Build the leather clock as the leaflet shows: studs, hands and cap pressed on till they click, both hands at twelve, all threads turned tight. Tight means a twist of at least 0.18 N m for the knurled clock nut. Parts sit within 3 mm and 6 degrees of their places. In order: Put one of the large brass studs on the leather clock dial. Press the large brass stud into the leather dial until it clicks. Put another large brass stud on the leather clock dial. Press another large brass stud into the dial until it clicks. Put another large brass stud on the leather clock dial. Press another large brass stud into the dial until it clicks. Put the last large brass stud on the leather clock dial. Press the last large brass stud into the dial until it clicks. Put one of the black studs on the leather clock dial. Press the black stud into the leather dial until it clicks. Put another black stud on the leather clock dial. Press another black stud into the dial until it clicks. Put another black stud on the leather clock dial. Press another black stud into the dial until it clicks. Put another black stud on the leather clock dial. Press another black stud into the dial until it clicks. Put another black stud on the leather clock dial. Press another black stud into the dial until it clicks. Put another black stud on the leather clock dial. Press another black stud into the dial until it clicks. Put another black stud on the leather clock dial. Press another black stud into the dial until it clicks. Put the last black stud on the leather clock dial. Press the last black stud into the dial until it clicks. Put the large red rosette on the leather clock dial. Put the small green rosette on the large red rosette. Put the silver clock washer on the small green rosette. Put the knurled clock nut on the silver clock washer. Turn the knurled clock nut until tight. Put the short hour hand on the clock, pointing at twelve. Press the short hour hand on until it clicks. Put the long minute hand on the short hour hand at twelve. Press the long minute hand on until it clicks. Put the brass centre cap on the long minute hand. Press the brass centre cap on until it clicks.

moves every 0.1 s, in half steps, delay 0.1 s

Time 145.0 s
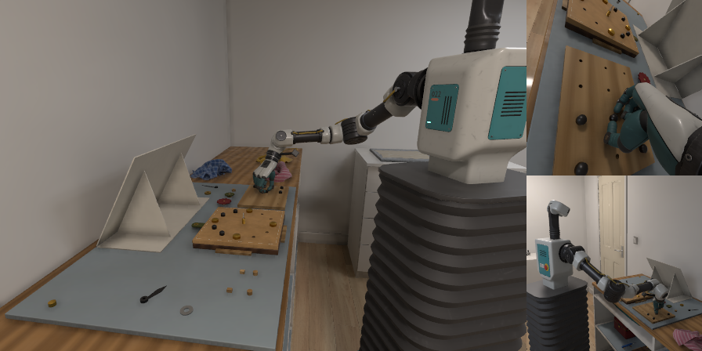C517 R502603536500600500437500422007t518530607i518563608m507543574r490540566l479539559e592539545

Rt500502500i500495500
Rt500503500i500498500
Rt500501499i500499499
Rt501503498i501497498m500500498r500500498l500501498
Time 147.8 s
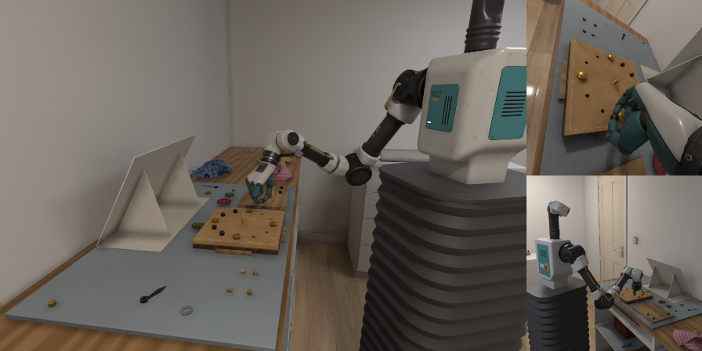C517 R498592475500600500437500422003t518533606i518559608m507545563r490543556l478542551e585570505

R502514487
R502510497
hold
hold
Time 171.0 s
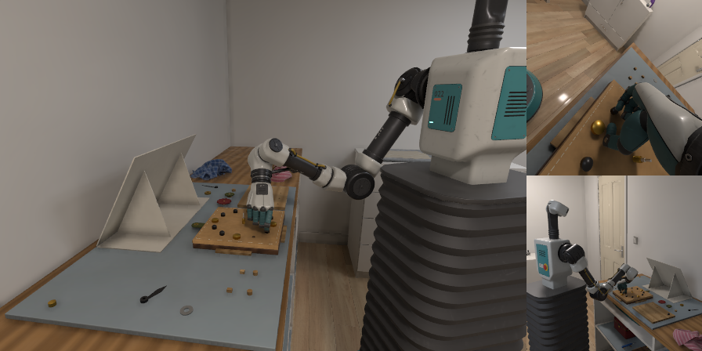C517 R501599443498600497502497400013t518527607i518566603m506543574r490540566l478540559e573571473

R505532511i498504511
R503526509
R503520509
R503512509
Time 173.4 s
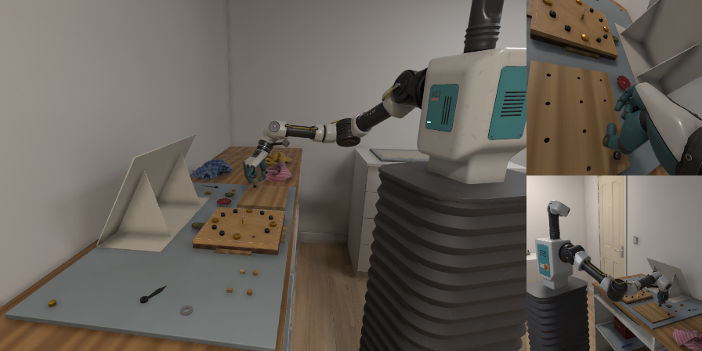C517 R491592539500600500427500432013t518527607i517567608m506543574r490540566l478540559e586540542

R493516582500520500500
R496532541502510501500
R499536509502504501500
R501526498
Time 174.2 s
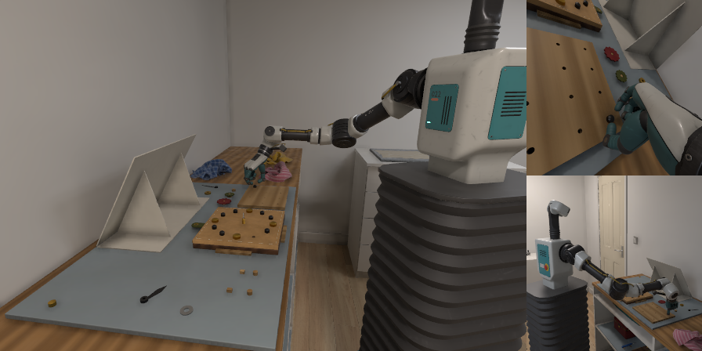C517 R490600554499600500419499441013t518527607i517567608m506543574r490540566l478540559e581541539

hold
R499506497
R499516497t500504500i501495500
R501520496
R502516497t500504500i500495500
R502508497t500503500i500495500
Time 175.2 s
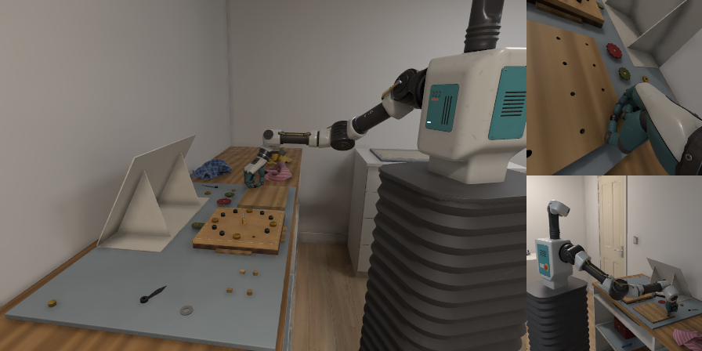C517 R489604553499600500419499441004t518532607i518559608m506543574r490540566l478540559e579543537

Rt500503498i500496498m500500497r500500497l501500498
Rt501505497i501495497
Rm500500497r500500497l501500497
Rt500505498i501493498m500500497r500500497
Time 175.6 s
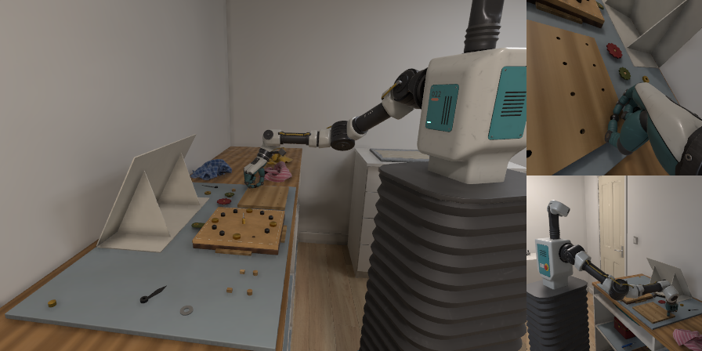C517 R489604553499600500419499441003t518533606i518559607m507544572r490540564l479540558e579543537

Rm500500497r500500497l500500498
Rm500500497r500500497l500500498
R504496498i501493497m500500497r500500497l500500498
R503492499
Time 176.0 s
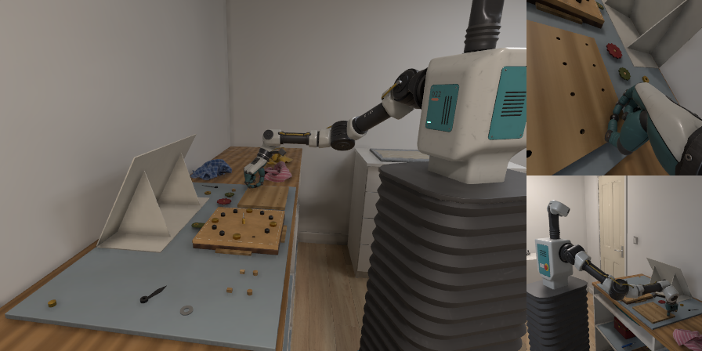C517 R489604553499600500419499441003t518533606i518559608m507544568r490540561l479540555e579543537

R503486499m500500497r500501497l500501498
R502478497
R502464497m500500497l500501498
R504446498
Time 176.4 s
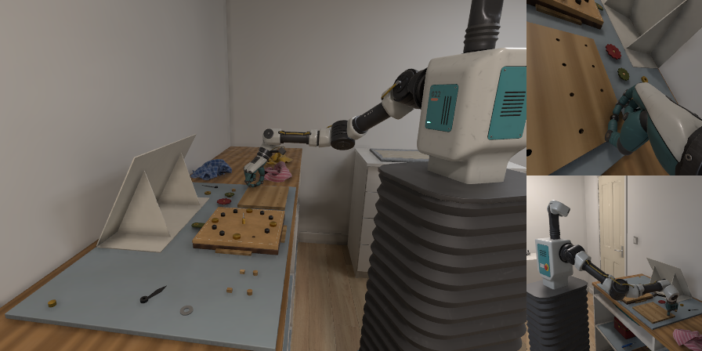C517 R489602553499600500419499441003t518533606i518558608m507544565r490540558l479541553e580542538

R502428487500498500500m500501498r499501499l500501499
R504418462500494500500
R505432426500488500500
R507460391500482500500r500502499l500500499
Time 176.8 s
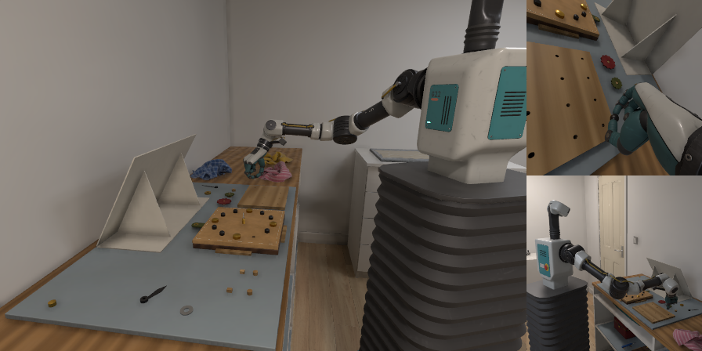C517 R489591551499600500420500440003t518533606i518558608m507544563r490541556l478542551e583537543

R506486366498478499500
R505496361498478499500
R505498361500478500500
R504498362500478500500
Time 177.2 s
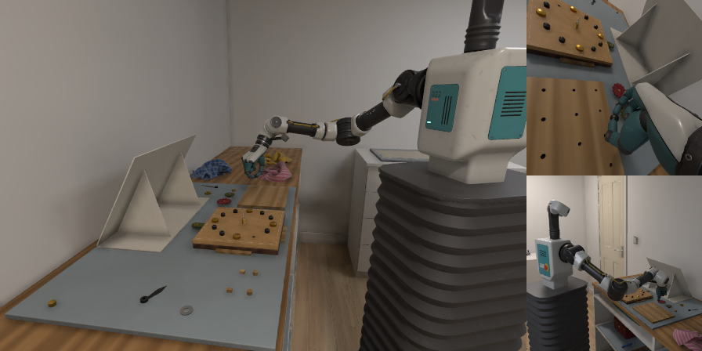C517 R490586527500600500429500430003t518533606i518558608m507545563r490543556l478542551e585541541

R505496361500476500500
R505496361498476499500
R505496361500478500500
R505496361500478500500
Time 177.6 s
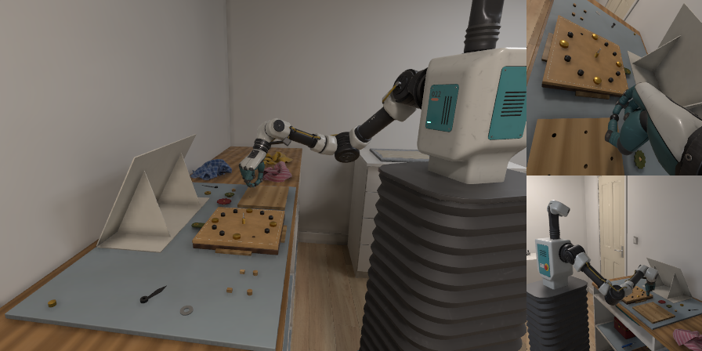C517 R490586504500600500439500421003t518533606i518558608m507545563r490543556l478542551e580555527

R506496364500478500500
R506496364500478500500
R507498362500478500500
R507498362500476500500
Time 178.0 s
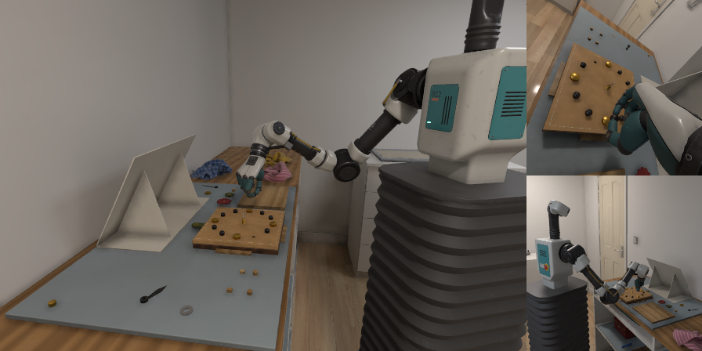C517 R491586477500600500451500413003t518533606i518558608m507545563r490543556l478542551e574566502

R507496362500476500500
R505496361500478500500
R505502375500480500500
R506514395500482500500
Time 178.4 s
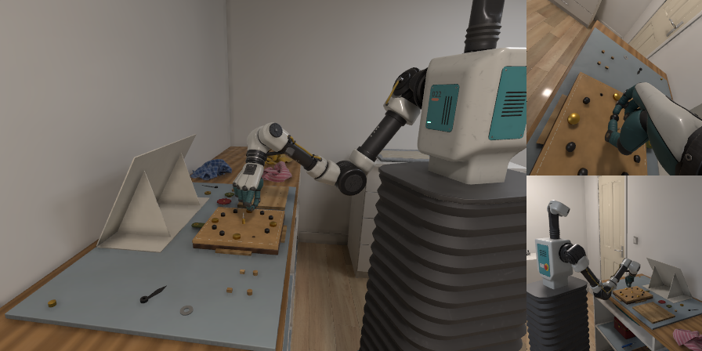C517 R492586447500600500467500405003t518533606i518558608m507545563r490543556l478542551e569568474

R504526433500488500500
R503536468
R503534492
R503526499
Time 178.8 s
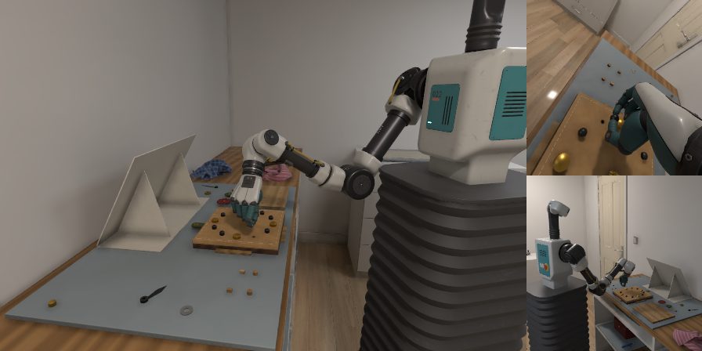C517 R492591432500600500476500403003t518533606i518558608m507545563r490543556l478542551e569567460

R503512499
hold
hold
hold
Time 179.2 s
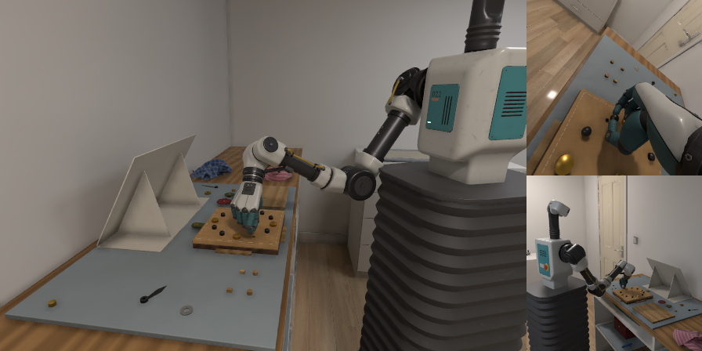C517 R492595432500600500476500403003t518533606i518558608m507545563r490543556l478542551e570567460

R502504497
R502512497
R504516498
R504514498
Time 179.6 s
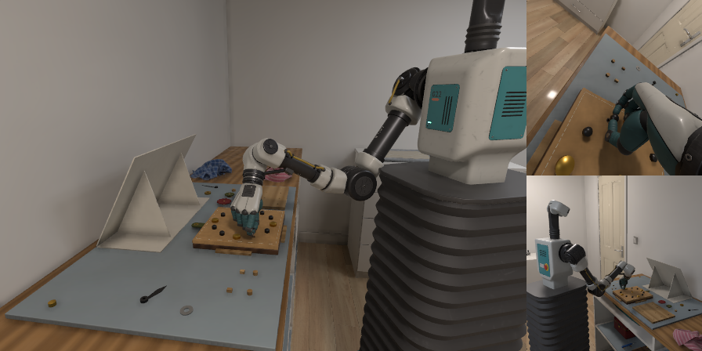C517 R492597432500600500476500403003t518533606i518558608m507545563r490543556l478542551e571568460

hold
hold
hold
R501502498t500503499i501494497
R501506498t500501500i500498499
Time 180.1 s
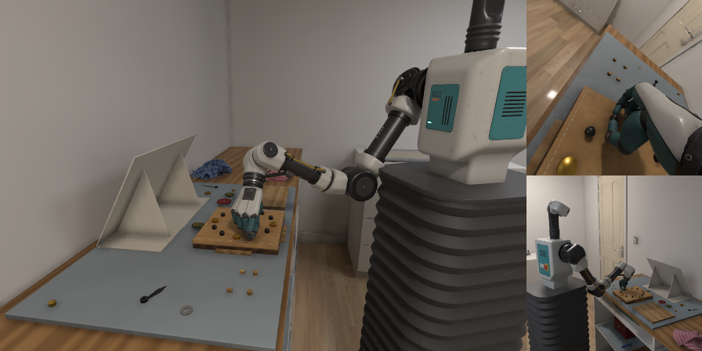C517 R492598431500600500476500403003t518533606i518558608m507545563r490543556l478542551e571568460

R501506498t500499500i500501500
Rt500497500i500504500
Rt500495499i500505500
R503494499t500492501i499509500m500499505r500498504l501499504
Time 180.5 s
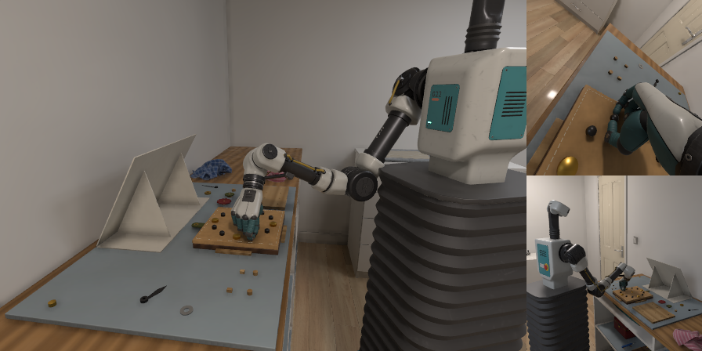C517 R492600432500600500476500403005t518531607i518560608m507545563r490543556l478542551e572568460

R503482502t499495500i499506500m500498507r500499504l500499503
R505472506t499499500m500499509r500498507l501498506
R506474519t500502499l500499503
R509488530m500501504r500500504
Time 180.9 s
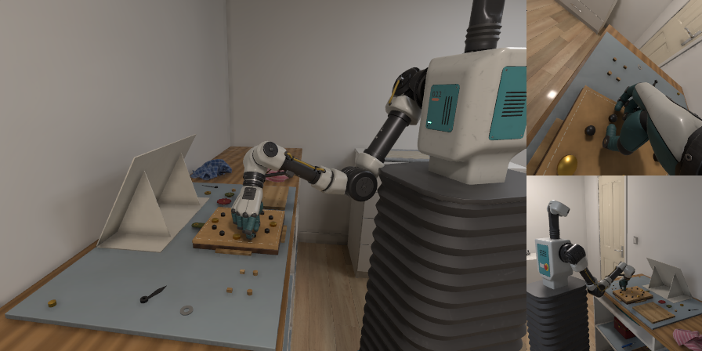C517 R492597432500600500476500403015t517525607i517567608m507543569r490541560l478540554e571568461

R508504527m500501503r500500502l500500502
R506514516r500500502
R504520505r500500502
R503528502r500500502l501500502
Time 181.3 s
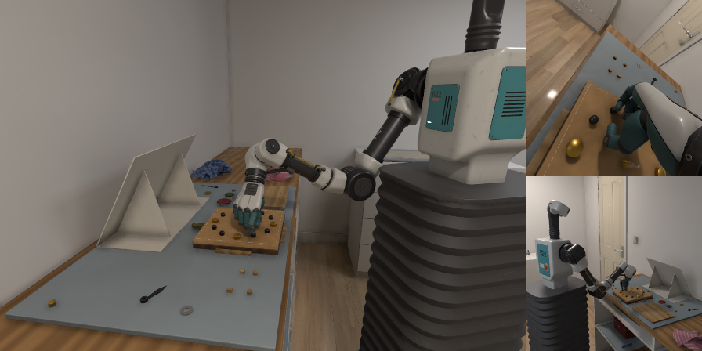C517 R493597437500600499476499403013t517527606i517567607m507544574r490541564l478539558e572569465

R503534502
R507538504
R505536506i499503505
Ri499504507
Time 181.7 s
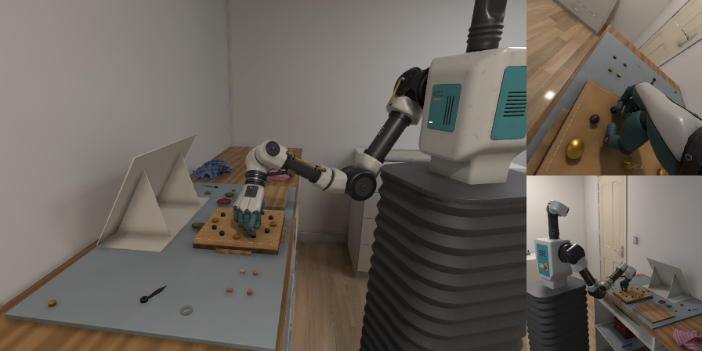C517 R493598436498600498476498403012t518527606i518565603m507544574r490541566l479539559e572569466

Ri498504508
Ri498505509
Ri498506510
R505530506i498506511
R505526506i498507511
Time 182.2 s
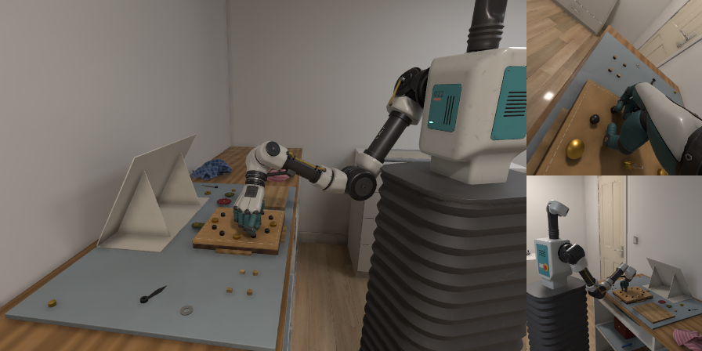C517 R493598436498600497476497403012t518527606i518565603m507544574r490541566l479539559e572570466

R505518506
R505510503
R503504502i498507507
R503496499
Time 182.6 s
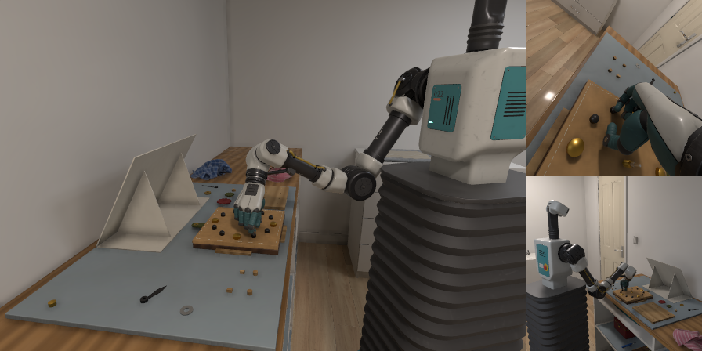C517 R493597437498600497476497403013t518527606i518566608m507544574r490541566l479539559e572570466

R503480499i498506504
R501458498
R492444516502510501500i500501498
R480448547502524501500i501496495
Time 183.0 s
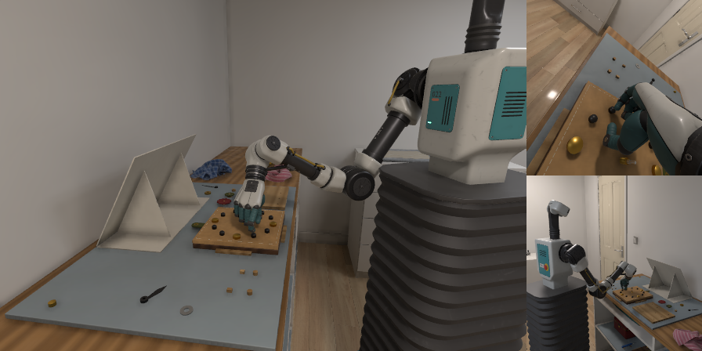C517 R493594438500600499476499403016t518527606i516572614m507544574r490541566l479539559e571569465

R467466581500538500500i499508501m500500499
R459482603500546500500t499497500i500499496m499500500
R455494612500552500500t498489501i499508497
R452496613500554500500t498488501i500504496
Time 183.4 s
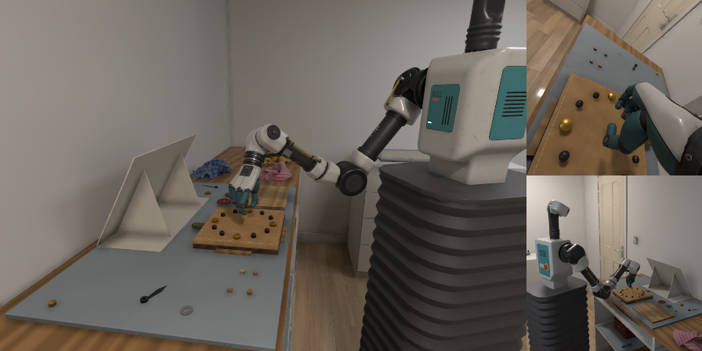C517 R488587451500600500455500411018t517526606i516575612m506544574r490541566l479539559e569568477

R452498610500554500500t498487507i498512508
R452498613502554501500t499492508i499508509
R454498614502554501500
R454496614502554501500t500497504
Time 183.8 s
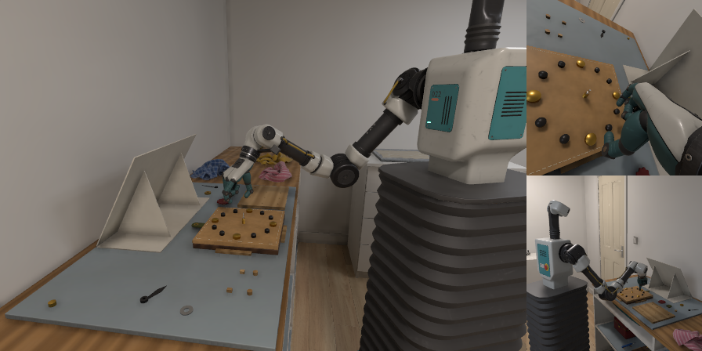C517 R478587474500600499426500433037t515512612i515584615m506544574r490541566l479539559e568566493

R452496613502554501500
R451496612502554501500t500499501
R454498607500550500500
R458504597502546501500
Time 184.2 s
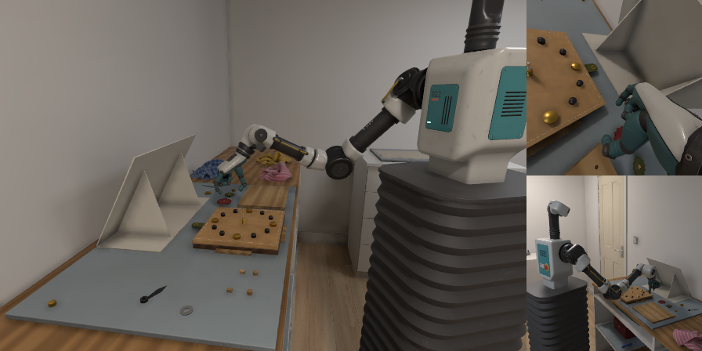C517 R468587496500600500407500464040t515509616i515584617m506544574r490541566l479539559e566561502

R469518573502536501500
R485538540502520501500
R496548517502508501500
R502548501
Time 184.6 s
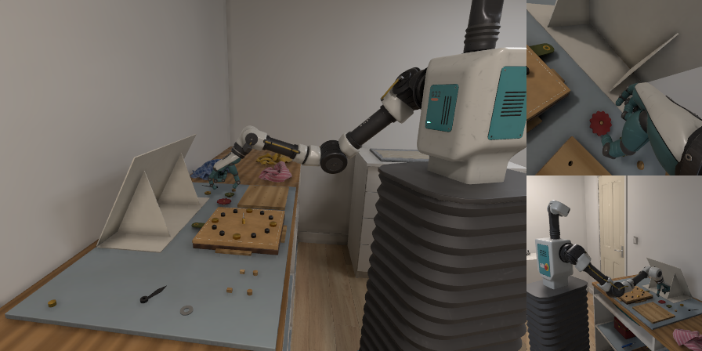C517 R461590512500600499401500488040t515509616i515584617m506544574r490541566l479539559e563557505

R501536498
R502522497
R502510497
R504502498
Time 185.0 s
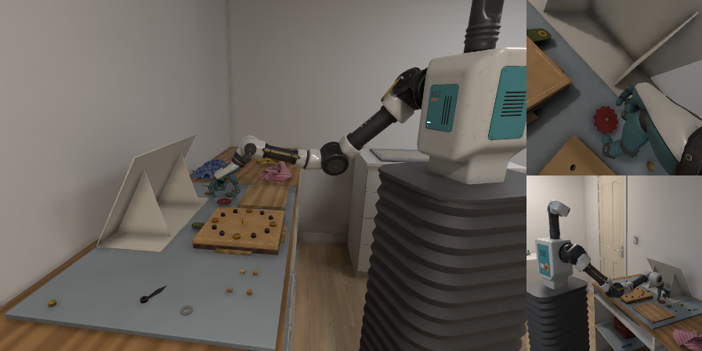C517 R461599513500600500401500489040t515509616i515584617m506544574r490541566l479539559e564558503

hold
hold
hold
R499506497
R496518495t500503496i500495492
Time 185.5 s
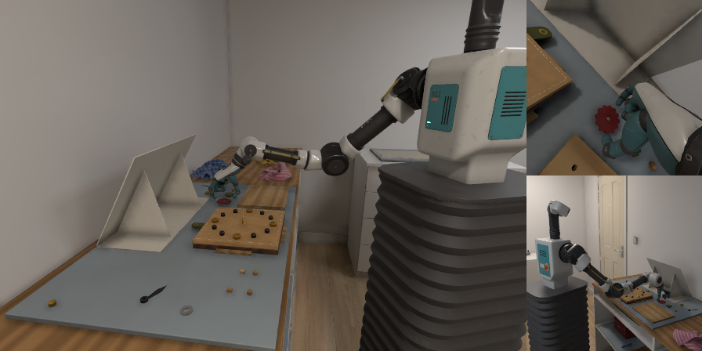C517 R461600513500600500401500489040t515509616i515584617m506544574r490541566l479539559e564559503

R497522493t500505492
R501516496i501496493
Rt501504494i501496496
R503502499t501504497i501495498
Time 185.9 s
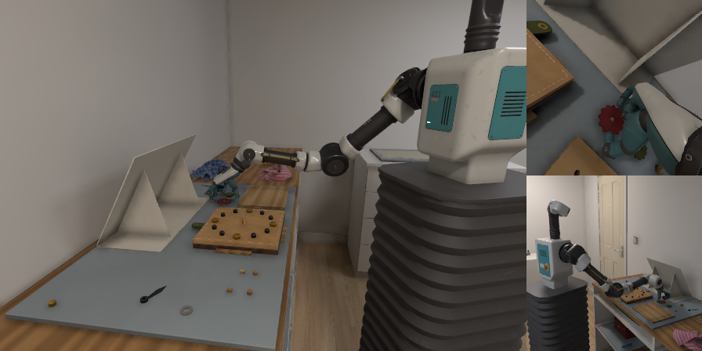C517 R460604512500600500401500489033t515514609i515579609m506544574r490541566l479539559e563559502

Rt501504498i500499499
Rt499503500i500497500
Rt499505499i501494499m501500497r500500497l500500498
Rt499506499i501491498
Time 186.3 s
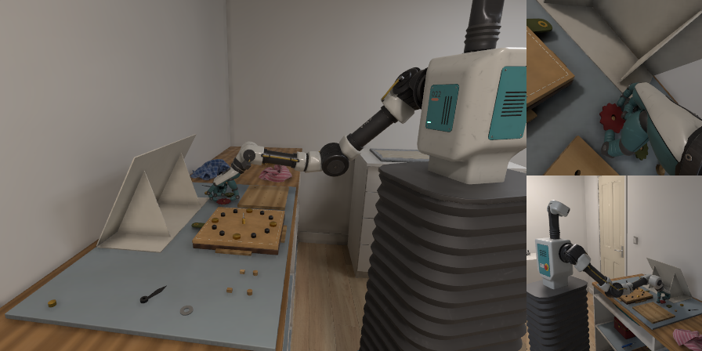C517 R461604512500600500401500489031t517516607i516580608m506544574r490541566l479539559e563559501

Ri501492498m500500497r500500497l501500497
Rm500500497r500500497
Rm500500497r500500497l501501498
Rm500500497r500500497l500500498
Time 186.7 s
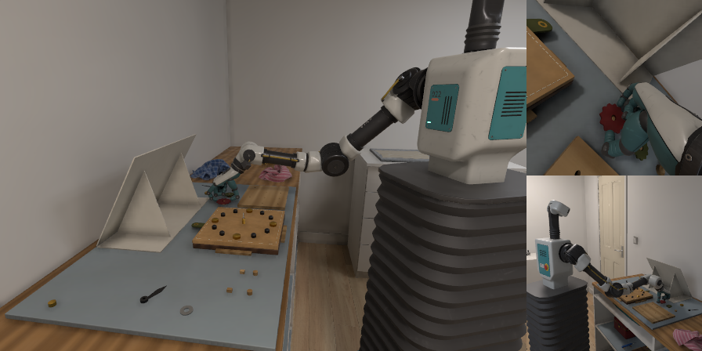C517 R461604512500600500401500489031t516515608i516579608m506544571r490541563l479539557e563559501

hold
Rm500500497r500500497l500500498
hold
R503494499
R503490499m500500497r500501498l500501498
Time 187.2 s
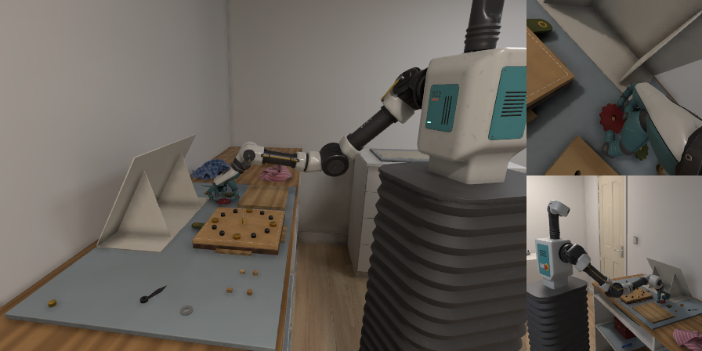C517 R461604512500600500401500489031t516515608i516579608m506544566r490541559l479540553e563559501

R503484499
R502478497
R502464497m500501499r499501499l500501499
R501444498
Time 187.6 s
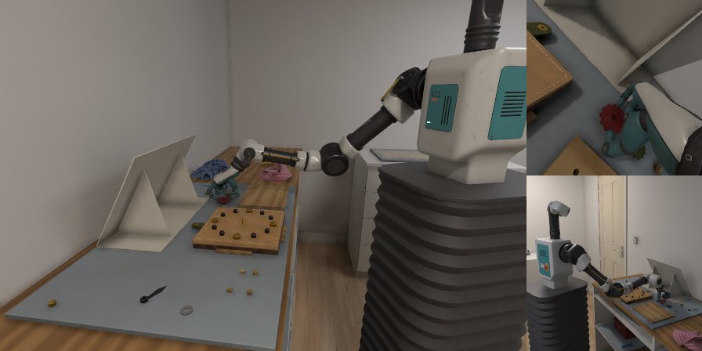C517 R461602512500600500401500489031t516515608i516579608m506544563r490541557l478541552e563559502

R508428484500496500500
R520422456500488500500
R536436418500478500500
R546460389500472500500
